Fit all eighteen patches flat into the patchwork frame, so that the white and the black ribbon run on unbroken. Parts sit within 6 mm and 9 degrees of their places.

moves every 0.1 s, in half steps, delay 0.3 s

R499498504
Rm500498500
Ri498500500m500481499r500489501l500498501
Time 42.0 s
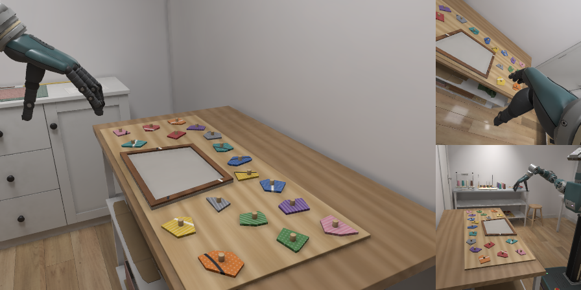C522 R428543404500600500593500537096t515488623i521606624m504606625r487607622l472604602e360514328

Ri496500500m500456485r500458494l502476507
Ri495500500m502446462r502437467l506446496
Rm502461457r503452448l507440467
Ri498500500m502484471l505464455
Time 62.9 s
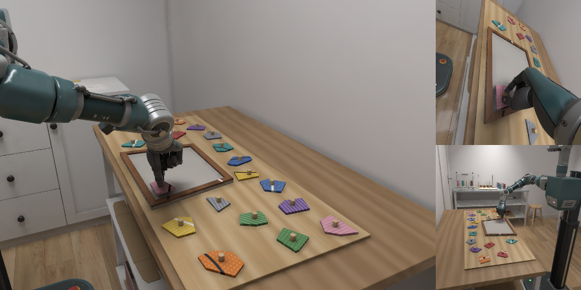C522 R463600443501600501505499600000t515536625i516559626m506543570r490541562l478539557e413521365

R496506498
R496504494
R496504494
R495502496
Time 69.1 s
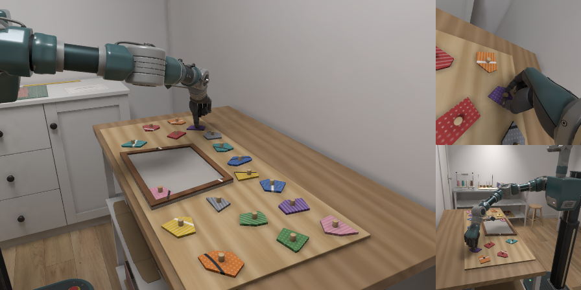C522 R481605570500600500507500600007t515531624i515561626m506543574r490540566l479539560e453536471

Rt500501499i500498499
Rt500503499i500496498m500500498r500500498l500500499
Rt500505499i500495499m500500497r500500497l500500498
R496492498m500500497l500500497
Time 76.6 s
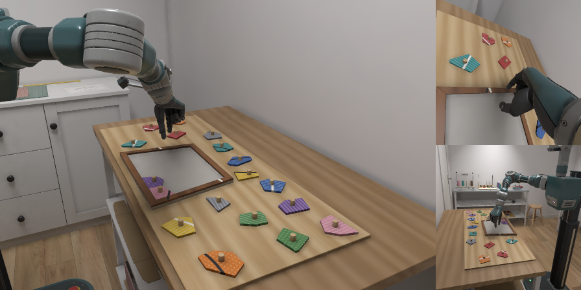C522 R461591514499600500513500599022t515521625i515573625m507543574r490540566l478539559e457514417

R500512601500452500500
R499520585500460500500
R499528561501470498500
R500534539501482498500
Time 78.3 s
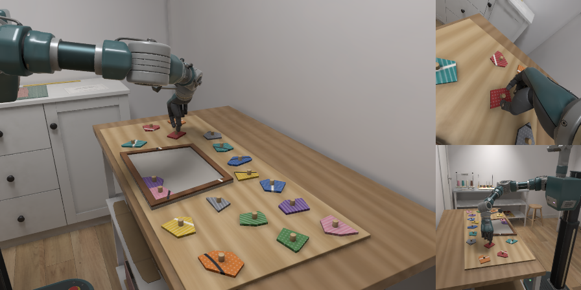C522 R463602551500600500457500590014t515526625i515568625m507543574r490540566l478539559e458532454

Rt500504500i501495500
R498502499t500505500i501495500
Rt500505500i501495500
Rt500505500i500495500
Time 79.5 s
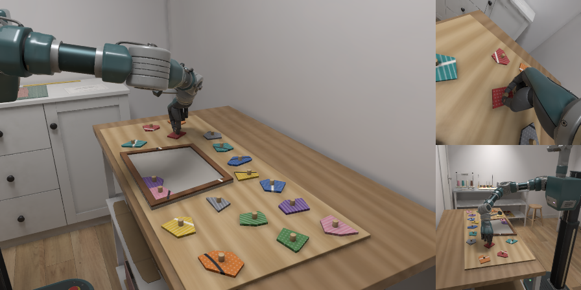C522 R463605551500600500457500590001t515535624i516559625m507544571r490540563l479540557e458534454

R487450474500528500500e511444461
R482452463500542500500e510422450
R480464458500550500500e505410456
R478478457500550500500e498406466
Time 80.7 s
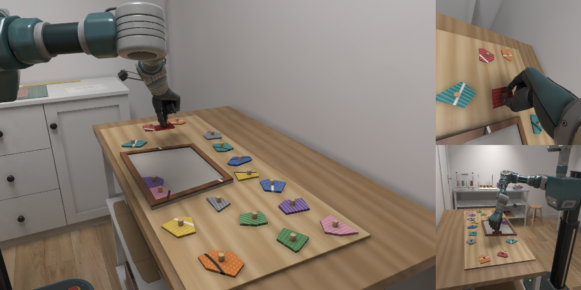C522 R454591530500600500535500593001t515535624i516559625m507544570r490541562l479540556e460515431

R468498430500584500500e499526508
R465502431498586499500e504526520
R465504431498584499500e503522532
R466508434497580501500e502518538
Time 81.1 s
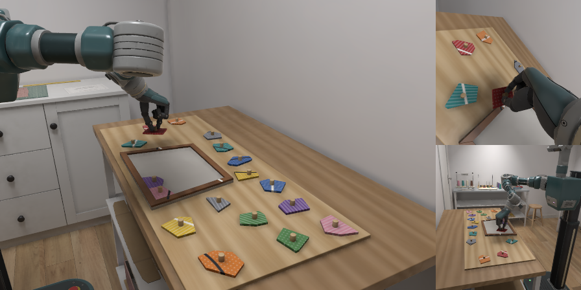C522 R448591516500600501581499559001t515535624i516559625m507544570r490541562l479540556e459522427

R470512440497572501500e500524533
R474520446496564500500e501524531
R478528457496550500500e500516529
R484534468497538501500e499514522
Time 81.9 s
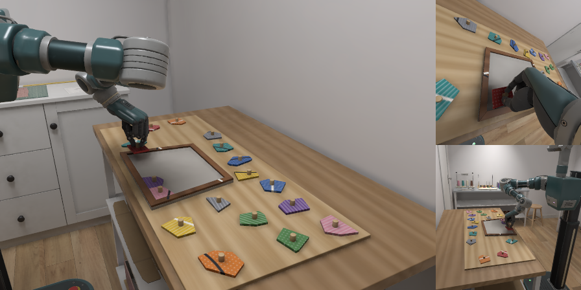C522 R438598496500600500598500480001t515535624i516559625m507544570r490541562l479540556e460530437

R497500501500500500500
R497498501
hold
hold
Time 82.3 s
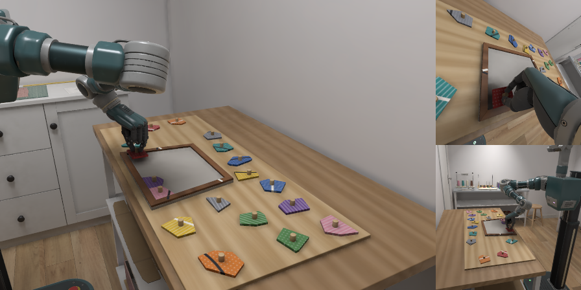C522 R438600496500600499598500479001t515535624i516559625m507544570r490541562l479540556e460531438

R497500501
R498502504500502500500
R498506505499504497500
R497506507499504497500
R497506507499504497500
R498506504
R497506501
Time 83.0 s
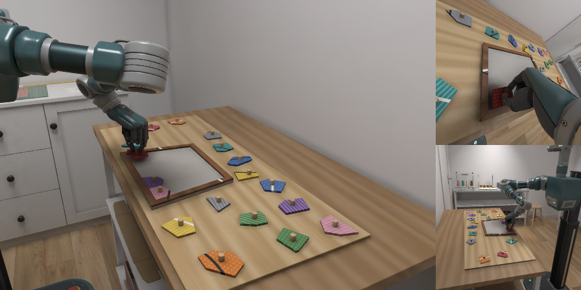C522 R438600496500600500597499478001t515535624i516559625m507544570r490541562l479540556e460532439

R497506501
R495508502
R492508503
R490506502
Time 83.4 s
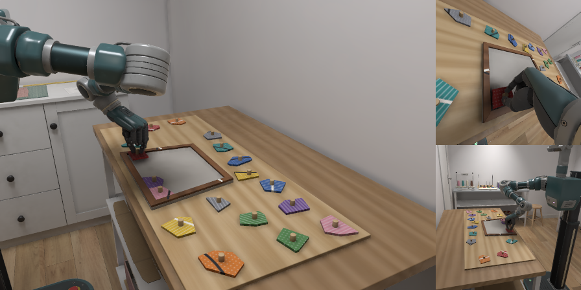C522 R438601497501600499597498476001t515535624i516559625m507544570r490541562l479540556e459533440

R492502503
hold
hold
R497500501t501503499r500500499l500500499
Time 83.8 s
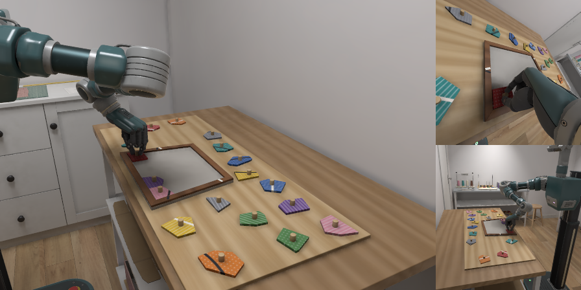C522 R437603497501600499597498476001t515535624i516559625m507544570r490541562l479540556e459534441

hold
hold
Ri500497499
R497502501t500501500i500499500
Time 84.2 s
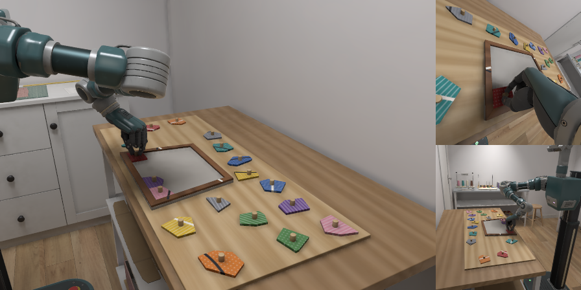C522 R437603497501600499597498476001t515535624i516559625m507544570r490541562l478540556e459535442

Rt500499500i500501500
hold
R497496501t500498500i500502500
R497494501t500497500i500502500
R497488501t500496500i499504500
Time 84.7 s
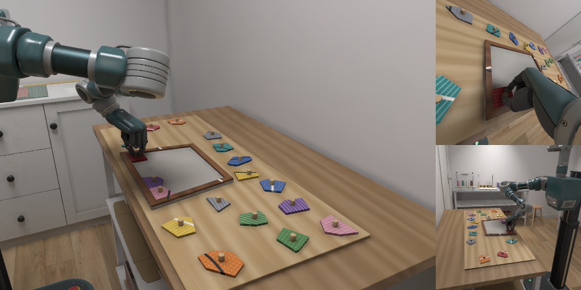C522 R437604497501600499597498476003t515534624i516560625m507544570r490541562l478540555e459535442

R498482499t500491500i499509500m500500502r500500502l500500502
R503468499500498500500t500490500i499510500e506460496
R511456496500494500500i500507500m500500503r500500502e506438492
R534452489500484500500r500500502l500500501e506426454
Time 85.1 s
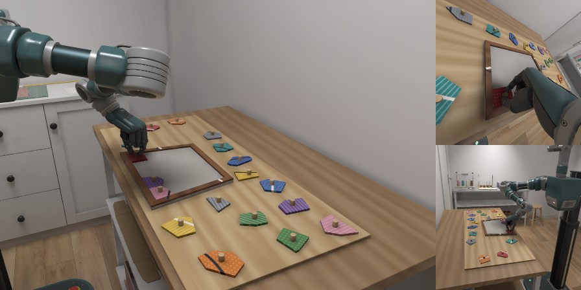C522 R437602497501600499597498476008t515531624i515563625m507544570r490541562l478540555e459534441

R560458479499470502500m499500502r500500502l500500501e498432409
R589470468499456502500e483446365
R608482461500448500500r500500501e466466339
R618492457500442500500l501499501e449478336
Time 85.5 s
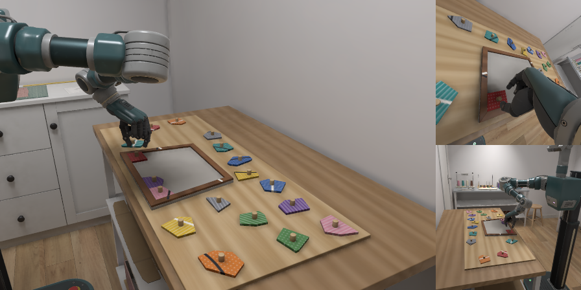C522 R442594496501600499599499483021t515522624i515572625m507544573r490541564l478540558e460521433

R623498457500438500500e440484356
R625500458500438500500e441488383
R626502456502438501500e450490418
R618502459502442501500
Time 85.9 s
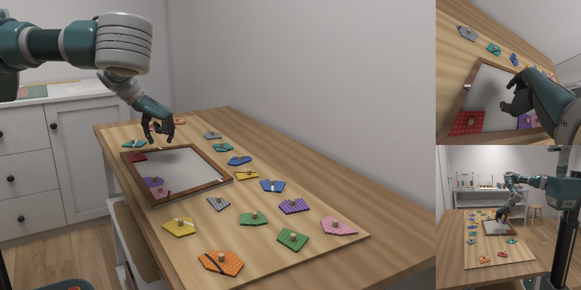C522 R463591488500600499598500520021t515522624i515572625m506544574r490540566l479540559e451515403

R608500461502446501500
R597500465500452500500
R588498470501458498500
R580500473501462498500
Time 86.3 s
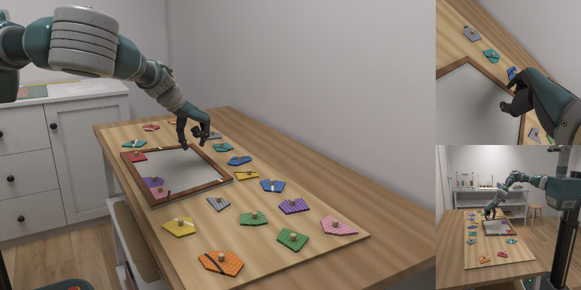C522 R485591480499600499584501554021t515522624i515572625m506544574r490540566l479539559e445513392

R575504475500462500500e513532515
R576514473498460499500e519554522
R566526475500464500500
R550534483501472498500
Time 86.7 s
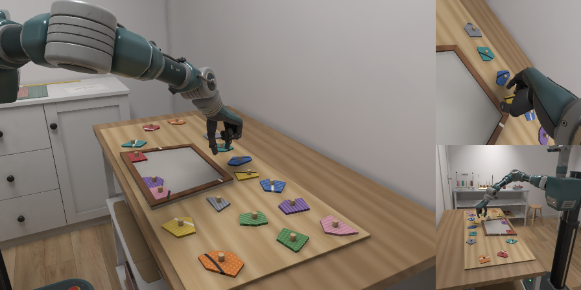C522 R506591473499600500562501578021t515522624i515572625m506544574r490540566l479539559e446513394

R528532491501482498500
R512526497
R503514499500496500500
R497506501
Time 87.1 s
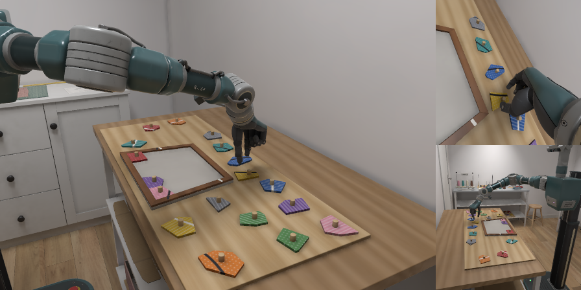C522 R518596469499600500545501589021t515522624i515572625m506544574r490540566l479539559e449521398

hold
hold
hold
hold
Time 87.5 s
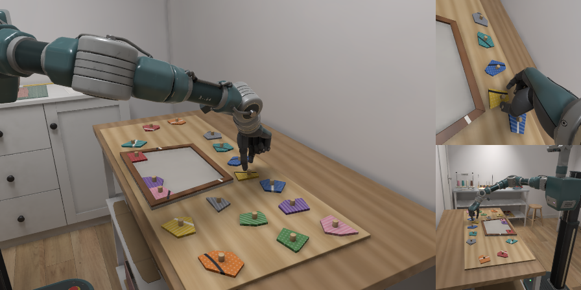C522 R520600468499600500541500591021t515522624i515572625m506544574r490540566l479539559e450525400

R500506500t501504500i500495500
R502512501501500498500
R502518501t501504500i500495500
R500518500t500503500i500495500
R498516499t500503500i500495500
R497512501t500503500i500494500
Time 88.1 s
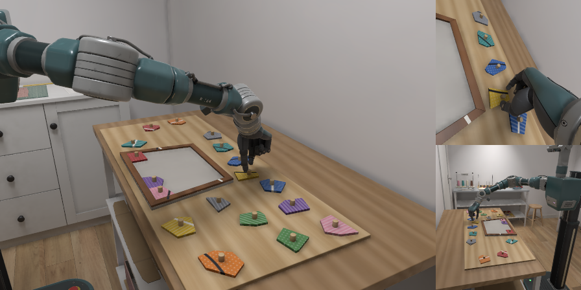C522 R520601468499600500541500591017t515524624i515569626m506544574r490540566l479539559e450526401

Rt500503500i500494500
Rt499503500i500494500
Rt500503500i501494500
Rt500504500i501494500
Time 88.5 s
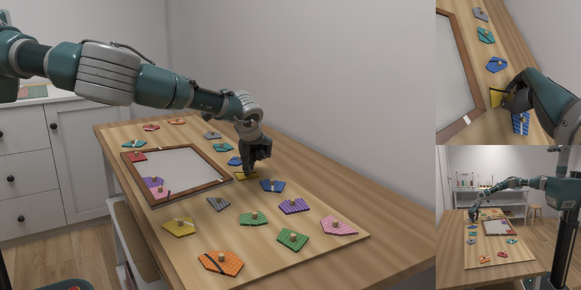C522 R521605468500600500541500591009t515528624i516562626m506544574r490540566l479539559e450528402

Rt500504500i501494499
Rt500501500i500496499
Rt500503499i500496498m500500498r500500498l500500499
Rm500500497r500500497l500500498
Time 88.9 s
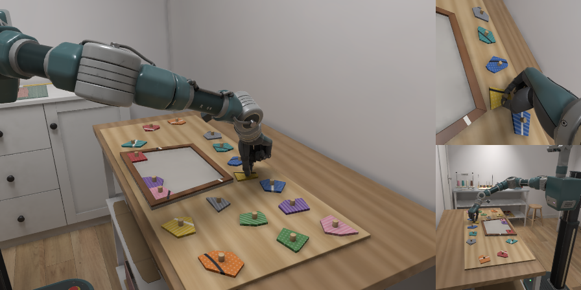C522 R521605468500600500541500591004t515531624i516556626m506544574r490540566l479539559e450528402

R497492501l500500498
R496484500m500500498r500500498l500500498
R492470503501502498500e497482492
R487458505500506500500e496470489
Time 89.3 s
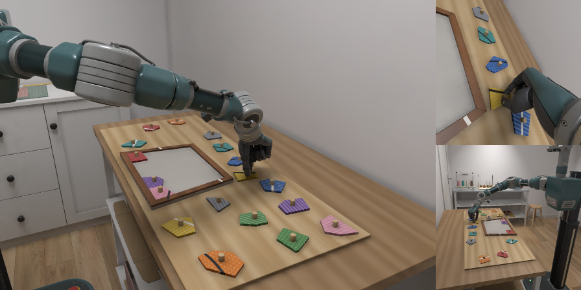C522 R521605468500600500541500591003t515531624i516555626m506544572r490540564l479539558e450528402

R473448512500516500500
R454448519500524500500
R438460525498532499500
R432474528498536499500
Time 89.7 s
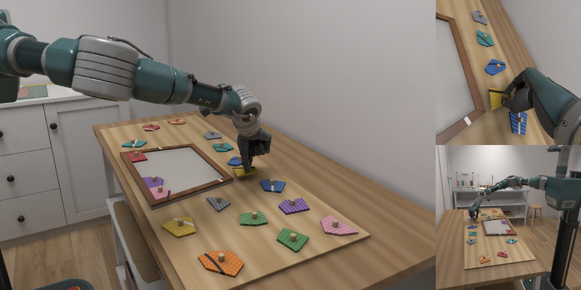C522 R519599469500600500544500590003t515531624i516555625m506544570r490540562l479539556e449522399

R429484531500540500500e488476483
R426490532502542501500e491492487
R426496532500544500500e497498497
R425498534500544500500
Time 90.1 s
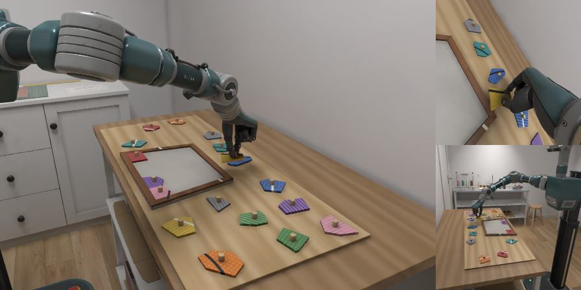C522 R508592473501600500562500578003t515531624i516555625m506544570r490540562l479539556e446513394

R411498541500550500500
R395498547500560500500
R385498551501568498500
R384498553501570498500e550508598
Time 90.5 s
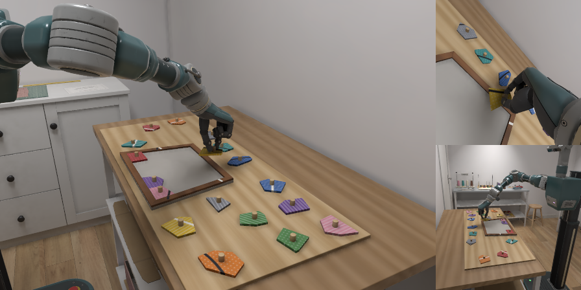C522 R495591479500600500580500560003t515531624i516555625m506544570r490540562l479539556e445513393

R386502552500568500500e553510616
R392504550500564500500e547520629
R402514541499556502500e534532628
R416520534499548502500
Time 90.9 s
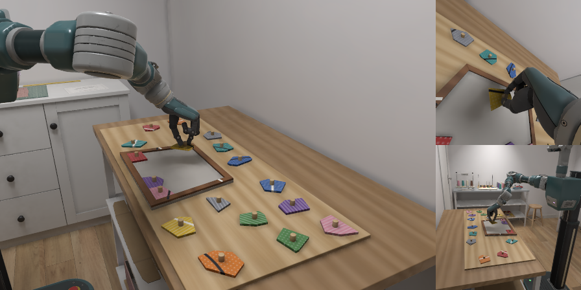C522 R471591489501600500599499515003t515531624i516555625m506544570r490540562l479539556e455516411

R440530525499534502500
R459536517499522502500
R479532508499512502500
R489522504
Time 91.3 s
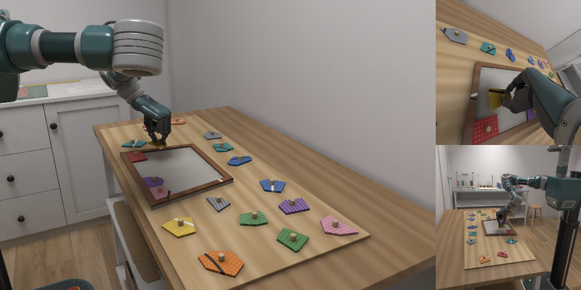C522 R453594497501600501598499478003t515531624i516555625m506544570r490540562l479539556e460523433

R495512502
hold
hold
hold
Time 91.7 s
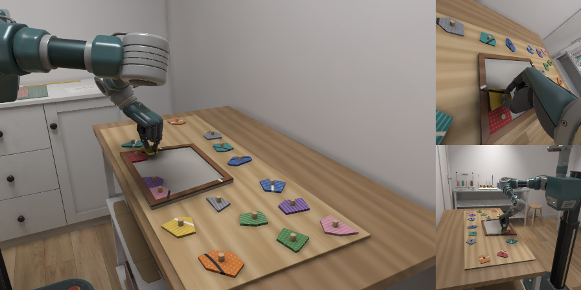C522 R449599499500600500596500471003t515531624i516555625m506544570r490540562l479539556e460527437

hold
R500500500
R501502498501504498500
R503504499501506498500
R503504499500506500500
R501504498502506501500
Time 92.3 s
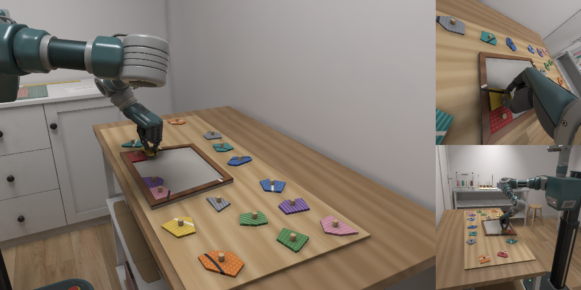C522 R449600499500600500595500470003t515531624i516555625m506544570r490540562l479539556e460528437

R499506497
R498506499
R497506503
R494506504
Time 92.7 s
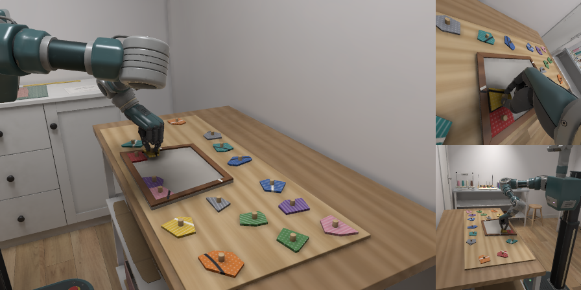C522 R450601498500600501594501467003t515531624i516555625m506544570r490540562l479539556e460529436

R489506504
R489504504
R490504502
R495502502e500496504
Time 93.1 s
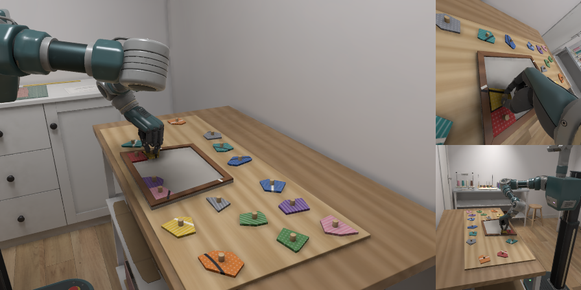C522 R450603499500600501594501467003t515531624i516555625m506544570r490540562l479539556e460530437

hold
hold
hold
R497500503t501502500i500498500m500500499
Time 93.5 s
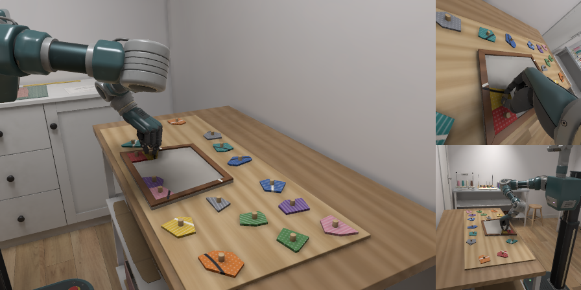C522 R449603499500600501594500467003t515532624i516555626m506544570r490540562l479539556e460530438

R497502503t500501500i500499500m500500499
Rt500499500i500500499m500500501
Rt500498500i500501499m500500501
R498498499t500497500i500502500
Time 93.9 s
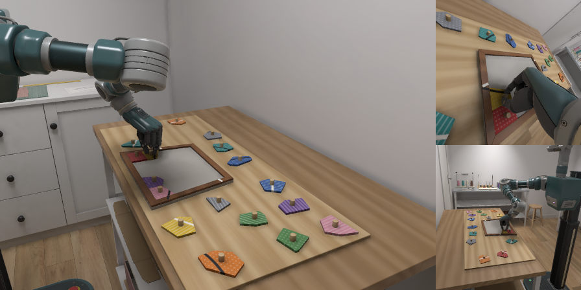C522 R449604499500600501594500467003t515532624i516556626m506544570r490540562l479539556e460530438

R498494499t500497500i500503500
R497488501t500493500i499511500m500500501r500500501l500500501
R497480501t500489500i499514500m500500502r500500502l500500502
R501468498t500492500
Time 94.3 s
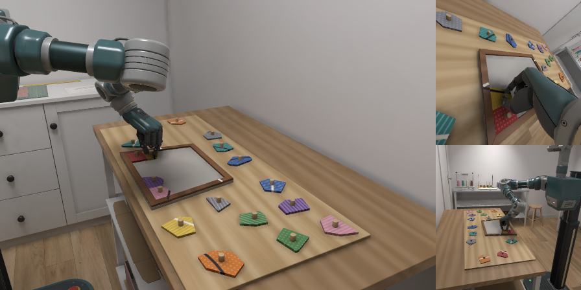C522 R449603499500600501594501467007t514529624i516558626m506544571r490540562l479539556e460530438

R510456492t501498500m500500502r500500502l500500502
R530452477r500500502
R551456460498502499500e495460434
R575470442e487462413
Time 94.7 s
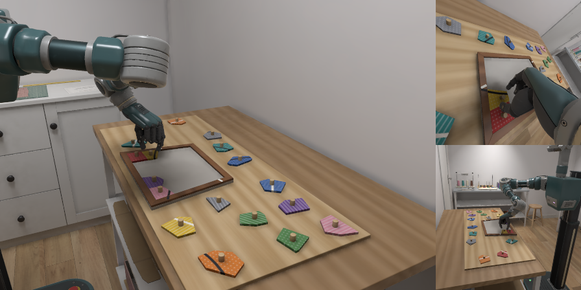C522 R449599499500600501594501467023t514520624i515571626m506544573r490540564l478539558e460528437

R591482431498502499500e479470400
R601492423500504500500e471480395
R605496420500504500500e467486404
R607498419
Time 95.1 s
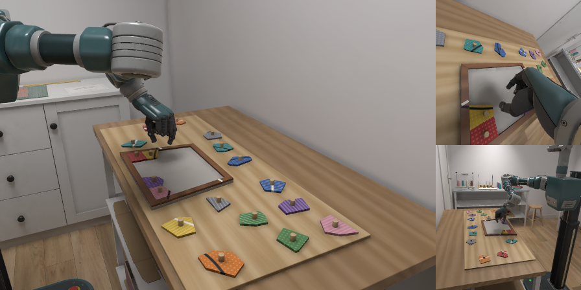C522 R463591488500600501594500466022t515521624i515572626m506544574r490540566l478539559e458520420

R607498419498502499500
R605500418
R605498418498504499500e473498453
R605498418e477494463
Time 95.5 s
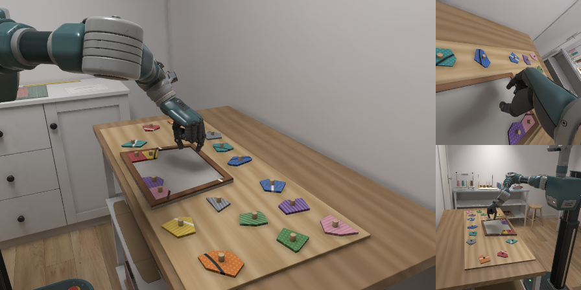C522 R485591471499600501593501464022t515521624i515572626m506544574r490540566l478539559e451518402

R606498421499504497500
R606498421
R606496421499504497500
R602500421
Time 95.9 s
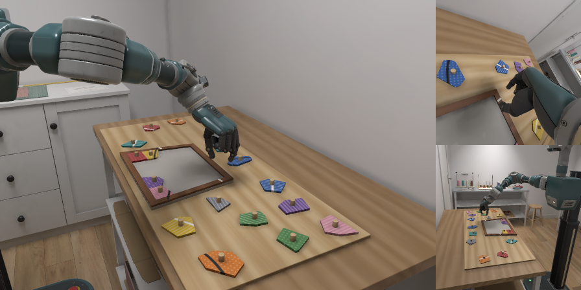C522 R504591457499600500593501462022t515521624i515572626m506544574r490540566l478539559e447517396

R598502426e510502516
R587510434498502499500
R573516445
R552528462501502498500
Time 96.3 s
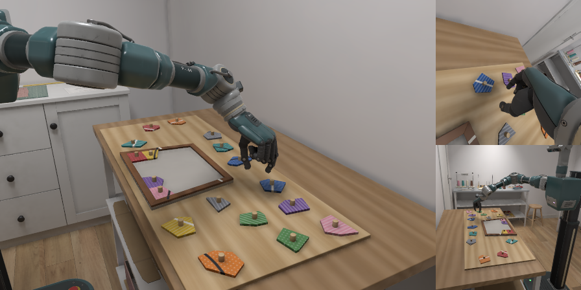C522 R528591439499600500592500460022t515521624i515572626m506544574r490540566l478539559e446518394

R533532476501502498500
R516530490
R503522497
hold
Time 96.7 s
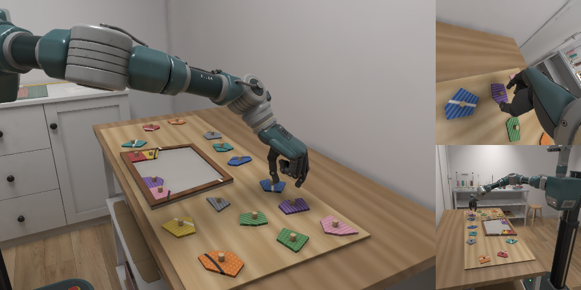C522 R540596430499600500591500459022t515521624i515572626m506544574r490540566l478539559e449521399

hold
hold
R497498501
hold
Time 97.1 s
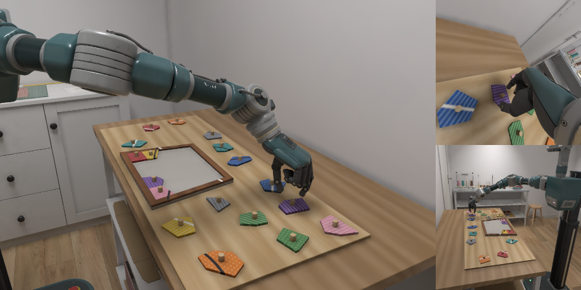C522 R541599429500600500591500459022t515521624i515572626m506544574r490540566l478539559e450522400

hold
hold
hold
hold
R497498503
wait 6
